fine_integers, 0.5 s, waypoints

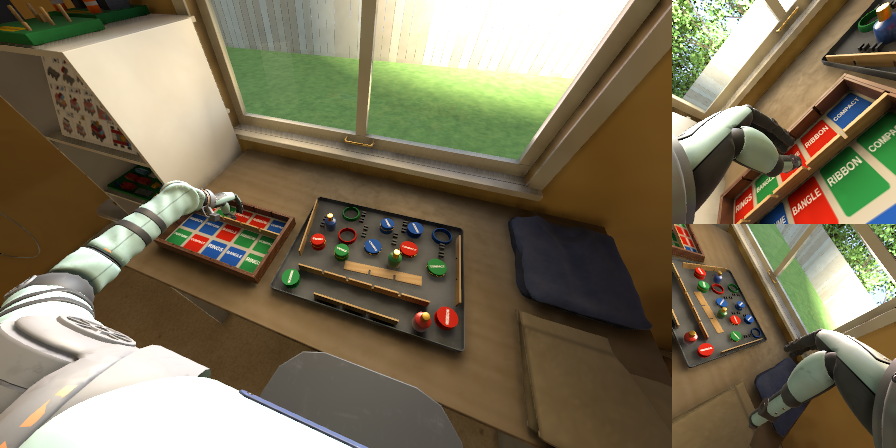R 298 -363 442, -1 0 -100, 92 39 -1, 81, tips 13 -10 103, 18 89 104, 3 90 105. L 473 515 107, 7 -3 -100, -100 4 -8, 14, tips 12 -26 105, 17 -53 106, 4 -53 105. Camera 101 26 664, 60 22 -77, 32 -95 -2
29760,-36294,44222,-17392,-26108,93,8060,1260,-1036,10329,1783,8899,10428,339,8963,10528,47269,51455,10696,-21478,22467,-1159,1441,1240,-2578,10481,1743,-5283,10576,386,-5275,10550

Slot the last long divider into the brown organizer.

29817,-36327,44204,-17387,-26102,70,8060,1258,-1031,10331,1785,8896,10429,337,8960,10529,44107,31459,11165,-21848,22323,-845,1453,1256,-2516,10485,1741,-5290,10575,389,-5211,10554
